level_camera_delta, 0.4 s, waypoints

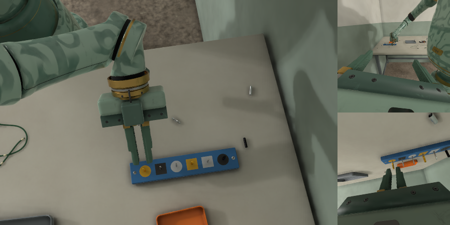R -62 606 122, 12 61 -78, 99 -1 14, 13. L -200 424 829, 20 8 -98, -95 26 -17, 110. Camera 658, -2 95 32, 100 2 0

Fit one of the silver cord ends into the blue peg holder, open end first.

R498485508500500500500 L500500500
